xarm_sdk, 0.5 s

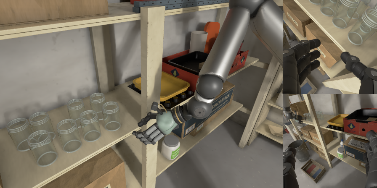R 484 -58 1260, -1 99 -17, 99 -1 -13, 126, tips 0 -75 145, 23 74 147, 0 74 147, -23 74 147. L 106 766 1099, 9 82 -56, 99 0 16, 38, tips 0 30 145, 23 -26 147, 0 -26 146, -23 -26 146. Camera -403 717 1568, 85 8 -52, 8 -100 -1
right.set_servo_cartesian([483.8, -58.3, 1259.6, -142.2, -77.7, 52.4])
right.set_gripper_position(850)
right.move_thumb(0.0, -75.3, 145.1)
right.move_index(23.0, 73.6, 146.7)
right.move_middle(0.0, 73.6, 146.7)
right.move_ring(-23.0, 73.6, 146.7)
left.set_servo_cartesian([106.4, 765.5, 1098.9, 164.5, -54.3, 102.7])
left.set_gripper_position(256)
left.move_thumb(0.0, 29.9, 144.9)
left.move_index(23.0, -25.8, 146.8)
left.move_middle(0.0, -25.8, 146.5)
left.move_ring(-23.0, -26.0, 146.2)

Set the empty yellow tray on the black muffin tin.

right.set_servo_cartesian([483.8, -58.7, 1259.7, -142.3, -77.8, 52.5])
left.set_servo_cartesian([128.2, 720.6, 1097.9, 155.8, -40.6, 124.2])
left.set_gripper_position(225)
left.move_thumb(0.0, 27.9, 144.9)
left.move_index(23.0, -25.0, 145.8)
left.move_middle(0.0, -23.5, 146.4)
left.move_ring(-23.0, -24.7, 146.2)
